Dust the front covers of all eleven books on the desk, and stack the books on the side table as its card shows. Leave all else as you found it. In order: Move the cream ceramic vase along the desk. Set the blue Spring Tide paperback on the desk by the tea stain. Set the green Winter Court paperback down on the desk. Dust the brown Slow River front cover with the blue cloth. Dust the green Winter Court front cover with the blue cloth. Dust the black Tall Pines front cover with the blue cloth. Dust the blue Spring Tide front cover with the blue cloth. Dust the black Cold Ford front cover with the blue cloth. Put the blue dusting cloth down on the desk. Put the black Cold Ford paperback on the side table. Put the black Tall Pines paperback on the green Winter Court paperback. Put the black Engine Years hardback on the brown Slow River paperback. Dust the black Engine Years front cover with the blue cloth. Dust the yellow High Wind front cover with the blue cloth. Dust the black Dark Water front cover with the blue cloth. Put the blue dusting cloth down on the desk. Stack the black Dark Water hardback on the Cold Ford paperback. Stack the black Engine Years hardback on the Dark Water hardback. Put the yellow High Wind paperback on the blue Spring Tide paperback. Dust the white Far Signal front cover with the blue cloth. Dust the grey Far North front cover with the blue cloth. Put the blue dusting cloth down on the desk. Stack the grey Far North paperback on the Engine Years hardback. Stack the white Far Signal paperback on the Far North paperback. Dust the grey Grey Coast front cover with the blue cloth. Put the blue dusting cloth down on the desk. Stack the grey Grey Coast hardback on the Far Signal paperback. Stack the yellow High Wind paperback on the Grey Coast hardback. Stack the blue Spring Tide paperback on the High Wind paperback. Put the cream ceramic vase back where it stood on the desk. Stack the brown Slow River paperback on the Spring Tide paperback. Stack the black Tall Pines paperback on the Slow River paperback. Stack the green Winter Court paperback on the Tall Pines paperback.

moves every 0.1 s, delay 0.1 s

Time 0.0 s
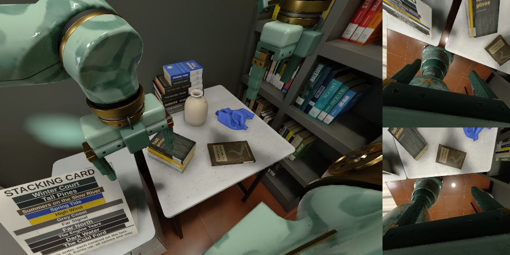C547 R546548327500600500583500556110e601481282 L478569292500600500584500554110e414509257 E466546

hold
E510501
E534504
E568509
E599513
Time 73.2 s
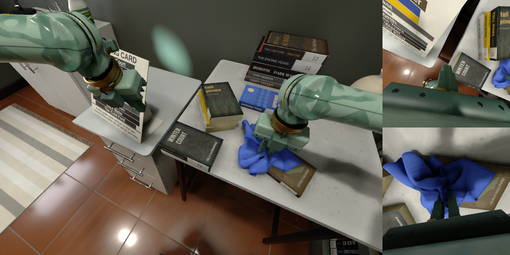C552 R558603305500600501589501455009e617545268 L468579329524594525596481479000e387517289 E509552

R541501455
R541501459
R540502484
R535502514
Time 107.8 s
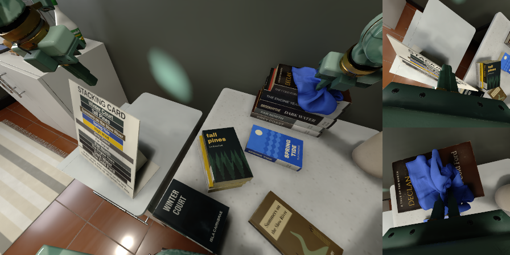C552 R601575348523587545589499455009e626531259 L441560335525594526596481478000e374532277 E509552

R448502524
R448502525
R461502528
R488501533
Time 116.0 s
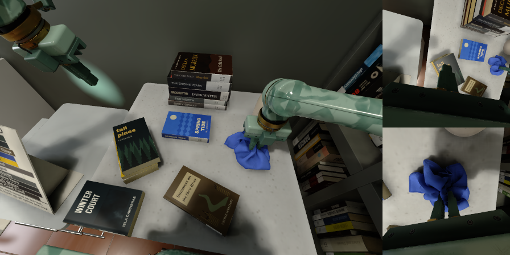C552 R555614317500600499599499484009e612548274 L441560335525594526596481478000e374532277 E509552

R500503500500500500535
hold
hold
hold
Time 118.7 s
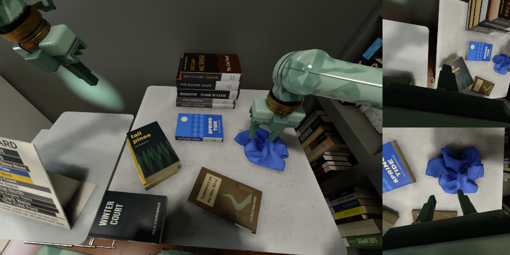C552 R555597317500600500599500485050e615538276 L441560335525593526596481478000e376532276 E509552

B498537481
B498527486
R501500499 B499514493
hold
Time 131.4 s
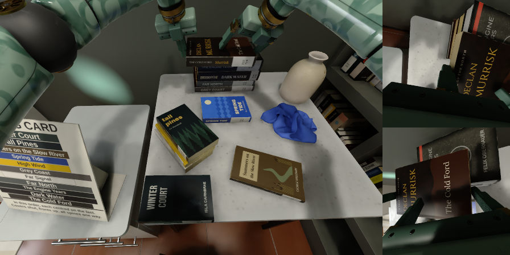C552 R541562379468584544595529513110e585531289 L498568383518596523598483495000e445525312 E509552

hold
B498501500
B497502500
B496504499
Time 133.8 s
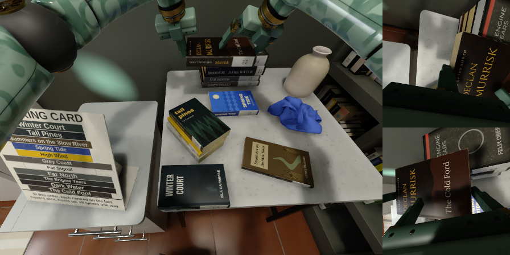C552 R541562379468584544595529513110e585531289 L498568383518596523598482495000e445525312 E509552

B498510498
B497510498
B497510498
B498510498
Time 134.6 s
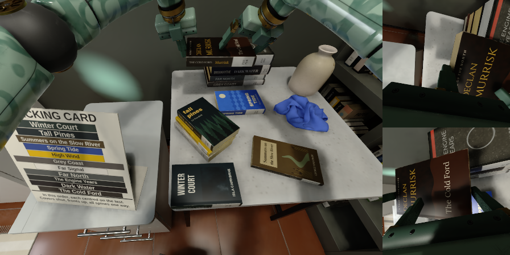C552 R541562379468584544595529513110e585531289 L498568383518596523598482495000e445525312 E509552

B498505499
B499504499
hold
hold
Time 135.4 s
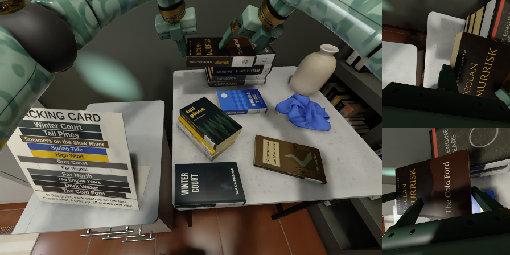C552 R541562379468584544595529513110e585531289 L498568383518596523598483495000e445525312 E509552

B498507498
B498508498
B498510498
B497510498
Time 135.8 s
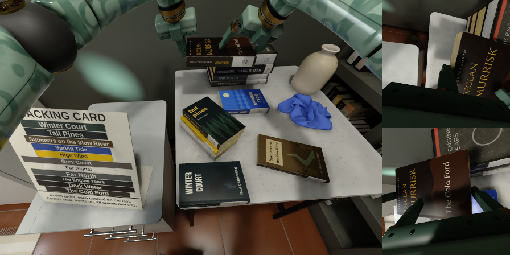C552 R541562379468584544595529513110e585531289 L498568383518596523598483495000e445525312 E509552

B497510498
B497510498
B498510498
B498510498
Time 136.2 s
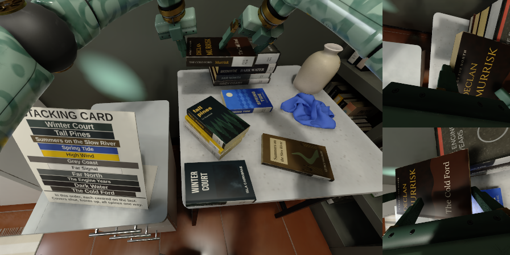C552 R541562379468584544595529513110e585531289 L498567383518596523598483495000e445525312 E509552

B498509498
B498508498
B498507498
B498506499
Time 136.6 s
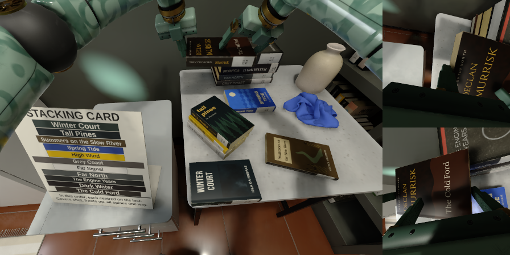C552 R541562379468584544595529513110e585531289 L498568383518596523598482495000e445525312 E509552

hold
B500502500
hold
B500501499
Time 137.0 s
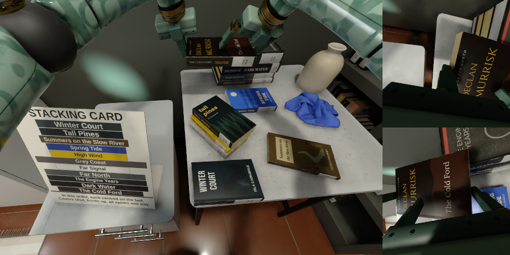C552 R541562379468584544595529513110e585531289 L498567383518596523598483495000e445525312 E509552

B499503499
B499504499
B498505499
B498507499
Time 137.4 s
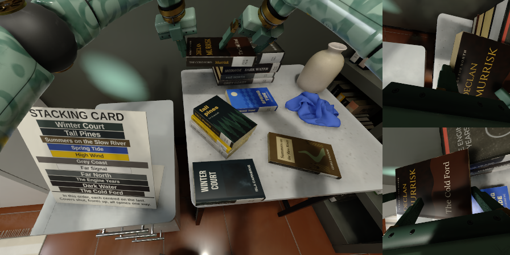C552 R541562379468584544595529513110e585531289 L498567383518596523598482495000e445525312 E509552

B498508498
B498509498
B497510498
B497510498
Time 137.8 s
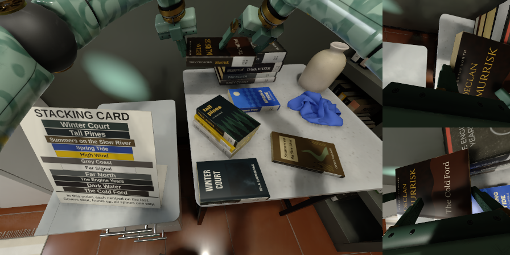C552 R541562379468584544595529513110e585531289 L498568383518596523598483495000e445525312 E509552

B498510498
B498510497
B497510497
B497509498
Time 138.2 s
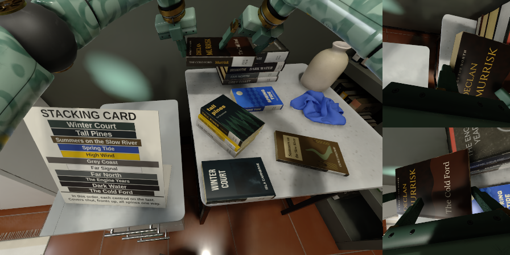C552 R541562379468584543595529513110e585531289 L498568383518596523598482495000e445525312 E509552

B498509499
B499508499
B499506498
B499504499
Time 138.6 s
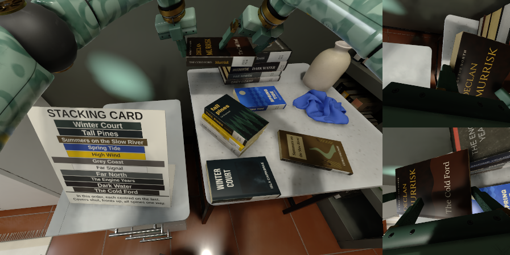C552 R541562379468584544595529513110e585531289 L498568383518596523598482495000e445525312 E509552

B499503499
hold
hold
B499502500
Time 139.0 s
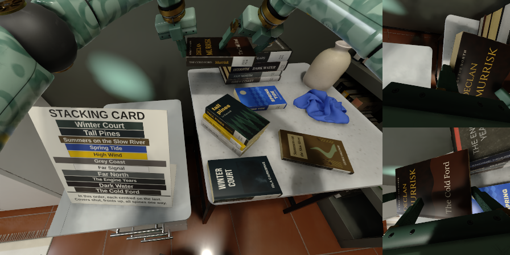C552 R541562379468584544595529513110e585531289 L498568383518596523598482495000e445525312 E509552

B499504499
B499505499
B498506499
B498507499
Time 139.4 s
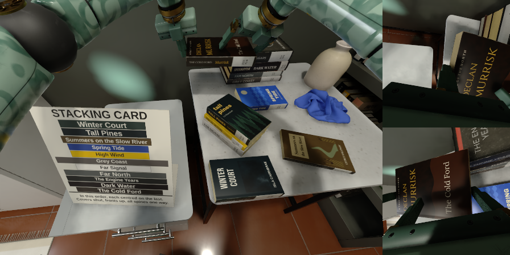C552 R541562379468584544595529513110e585531289 L498568383518596523598482495000e445525312 E509552

B498508498
B498510498
B497510498
B497510498
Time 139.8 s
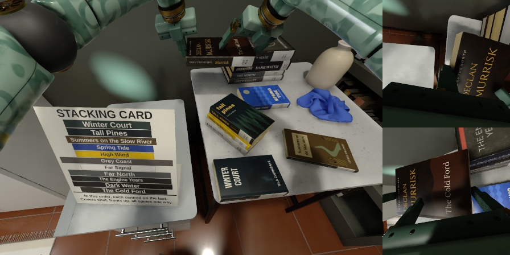C552 R541562379468584544595529513110e585531289 L498568383518596523598483495000e445525312 E509552

B497510498
B498510497
B498510498
B498509498
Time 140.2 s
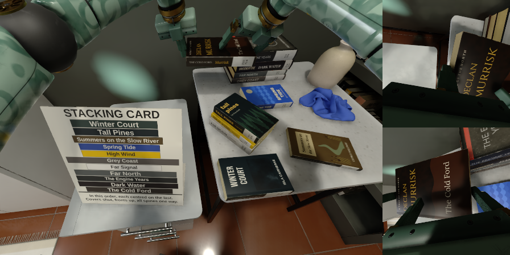C552 R541562379468584544595529513110e585531289 L498567383518596523598482495000e445525312 E509552

B498508498
B498506499
B498505499
B499504499
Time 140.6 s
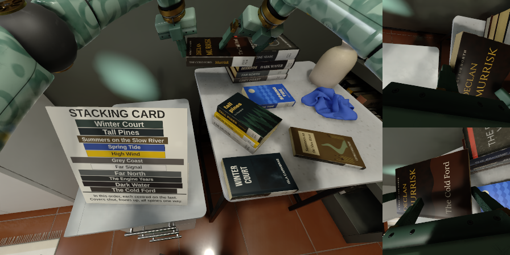C552 R541562379468584544595529513110e585531289 L498568383518596523598482495000e445525312 E509552

hold
hold
B500501500
B499503499
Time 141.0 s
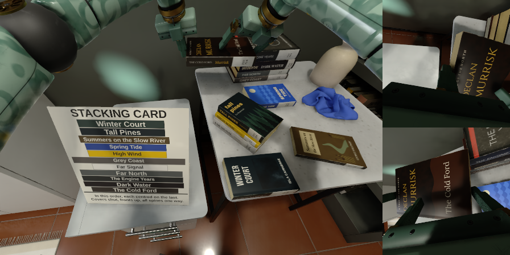C552 R541562379468584544595529513110e585531289 L498568383518596523598483495000e445525312 E509552

B499505499
B498506499
B498507499
B498508498
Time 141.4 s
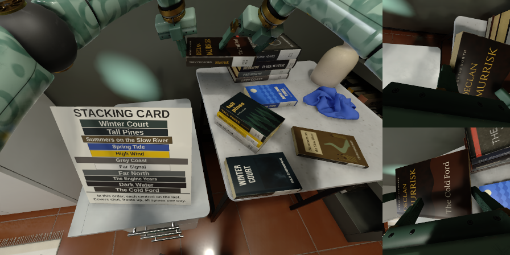C552 R541562379468584544595529513110e585531289 L498568383518596523598483495000e445525312 E509552

B498509498
B498510498
B497510498
B497510497
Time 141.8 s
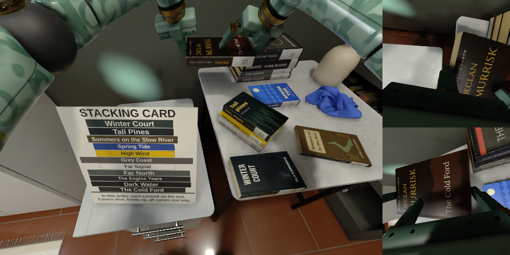C552 R541562379468584544595529513110e585531289 L498568383518596523598482495000e445525312 E509552

B497510498
B498510498
B498509498
B498508498
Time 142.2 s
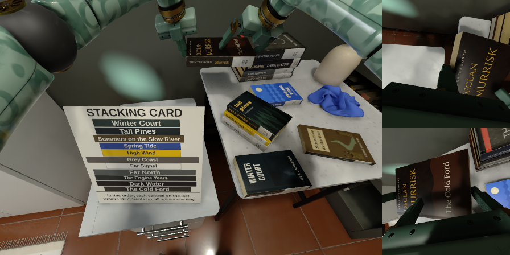C552 R541562379468584544595529513110e585531289 L498568383518596523598482495000e445525312 E509552

B498507498
B498506499
B499505499
B499503499
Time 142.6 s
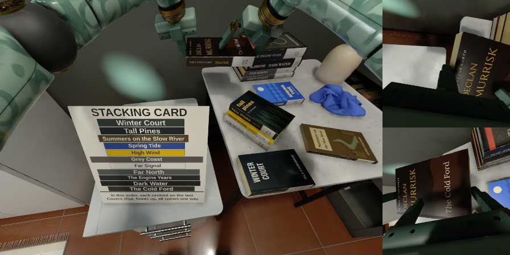C552 R541562379468584544595529513110e585531289 L498568383518596523598482495000e445525312 E509552

hold
B500502500
B500503500
hold
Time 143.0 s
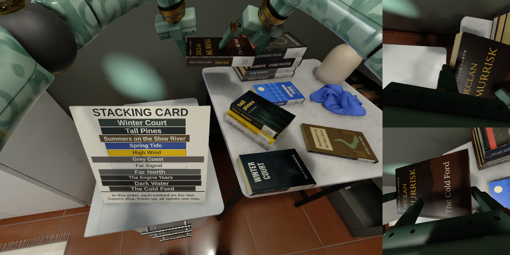C552 R541562379468584544595529513110e585531289 L498567383518596523598483495000e445525312 E509552

hold
hold
hold
hold
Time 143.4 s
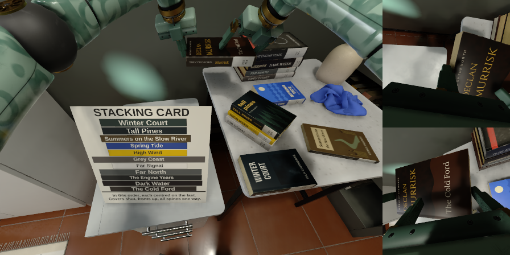C552 R541562379468584544595529513110e584531289 L498568383518596523598483495000e445525312 E509552

R482502494 L505502493500501497500
R476509490501496504500 L498509488
R465520484501495504500 L488521481500500497500
R457529480500494504500 L480529476500499496500
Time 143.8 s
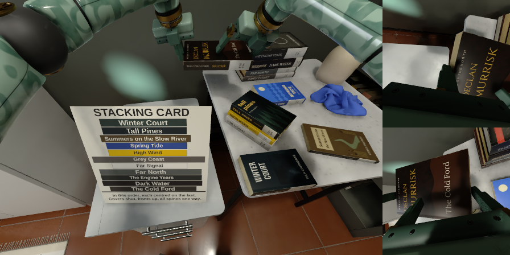C552 R538566377468584544595529514110e585532289 L495571380517596524598483496000e440526312 E509552

R452534477500493504500 L475534472500498496500
R451535475500493504500 L473535471500498496500
R452536474500493504500 L473535471499498497500
R452536474500493505500 L473535471499498497500
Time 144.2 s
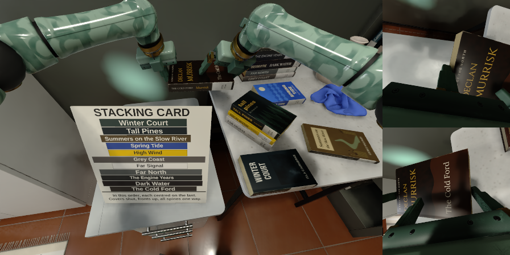C552 R524581370466584542594529518110e586540289 L480586371517595525598483500000e418533310 E509552

R452537474500493505500 L473536471500498497500
R451536474500493504500 L472536472500498496500
R451535474500493504500e481520502 L472535472500498496500
R452535474500494504500 L473535473500499497500
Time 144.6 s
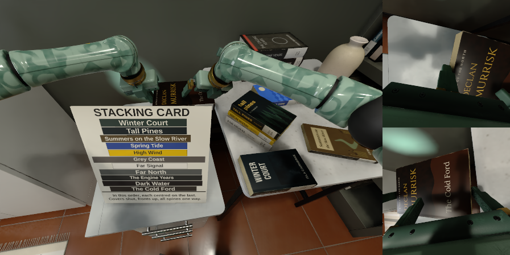C552 R508597361464584541593529523110e582549289 L465603360516595526598482505000e401540302 E509552

R455534475499494504500 L475533474500499497500
R459531477499494504500 L479531477499499497500
R469526483500495504500 L489525484500499497500
R479519489 L499519492
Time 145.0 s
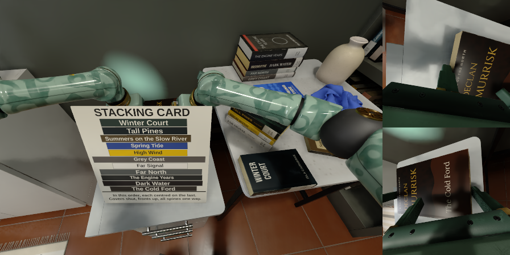C552 R495612354462584538592529527110e574556290 L452618351515596526598483509000e389546293 E509552

R486509493 L506509497e500502500
hold
R489497495500497504500
hold
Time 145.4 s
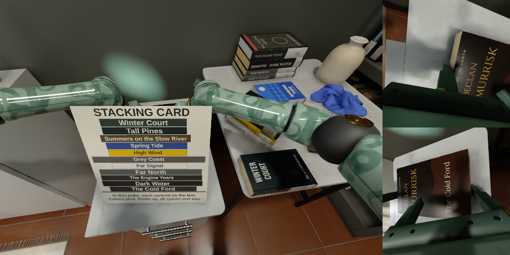C552 R493616353462584539592529527110e572560289 L450622350514595526598483509000e388548291 E509552

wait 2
R490499495 L509498499
R489501495 L509500499
R489503496 L509501500
R489502496 L509501500
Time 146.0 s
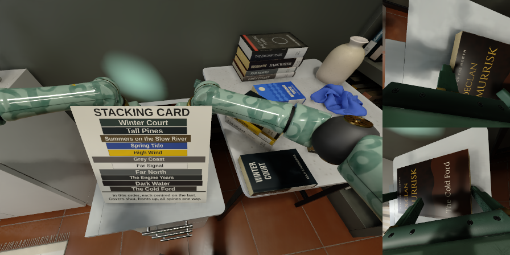C552 R493617353462584539592529527110e572560289 L450623350514596526598483509000e388548291 E509552

R490502495 L510501499
R490502495 L510502499
R490502495 L510502500
R489502495 L509502500
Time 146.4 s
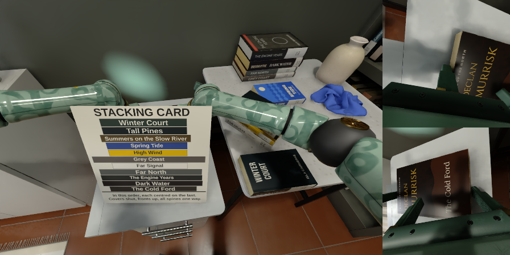C552 R494620353462584539592529527110e571562289 L450625350514596526598483509000e388549292 E509552

R500498499500500500500 L500499499500500500500
hold
hold
hold
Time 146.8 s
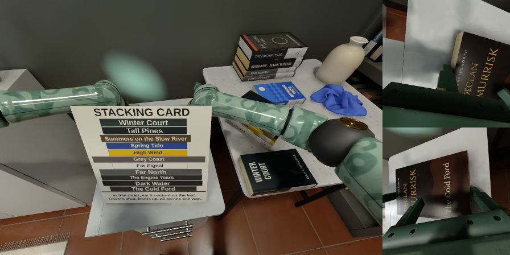C552 R494620353463584539592528527108e571562289 L450625350514596526598483510000e389549292 E509552

hold
hold
R502499500 L498499499
R506499500 L494499498
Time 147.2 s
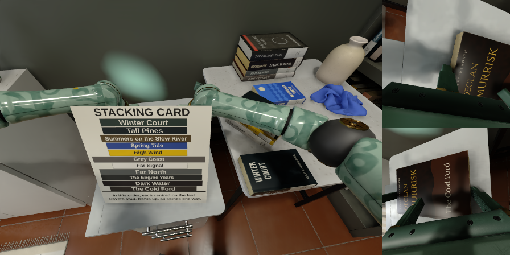C552 R494620353462584539592529527108e571562289 L450625350514596526598483509000e388549292 E509552

R511499501 L489499498
R512499501 L488499498
R509500501 L492499498
L497499499
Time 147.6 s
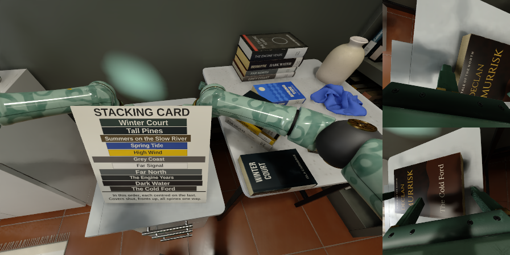C552 R498620354462584539592529527108e574562288 L446625349515595526598483509000e386549290 E509552

hold
hold
R500493500 L500493499
R500486500 L500486499
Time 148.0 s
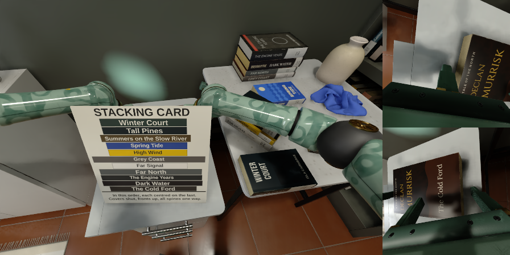C552 R498620354462584539592529527108e575562288 L445625349515596526598483509000e385549289 E509552

R501476499 L499476499
R502471499 L499471499
R502474500 L499474500
R501482500 L499482500
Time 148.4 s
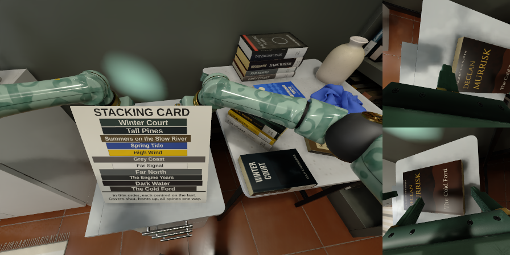C552 R499610354462584539592529527108e577558289 L445615349515595526598482509000e384546288 E509552

R500491499 L500491500
R500496500
hold
L500499499
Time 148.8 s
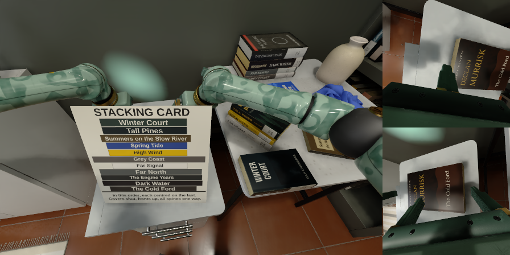C552 R499607354462584539592529527108e578555289 L445612349514595526598483509000e383544288 E509552

L500499499
R500499499 Le502490503
Le503480505
Le504477506
Le504477505
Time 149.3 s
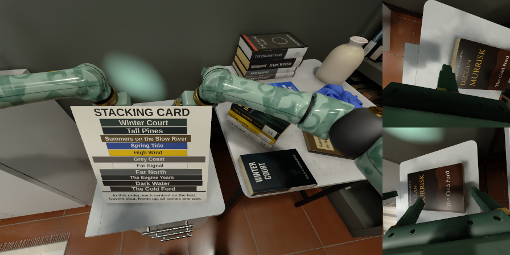C552 R499607354462584539592529528108e577555289 L445612349514595526598483509000e384540289 E509552

Le507477506
L501499500e508476506
Le509476506
Le511474506
